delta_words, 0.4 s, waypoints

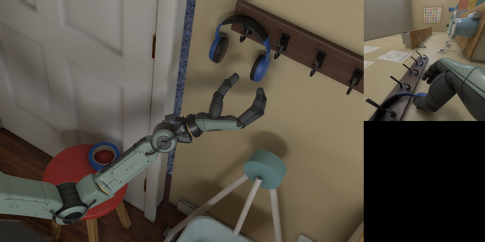R 265 1155 946, 48 -57 67, 82 2 -57, 56, tips 20 18 148, 27 94 150, 5 94 150, -16 94 145. Camera 2243, 7 81 58, 100 -8 0

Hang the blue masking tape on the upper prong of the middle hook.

R left 39 down 13 near 61 tipaway 0 close 1t500500500i500499500m500500500r499500501
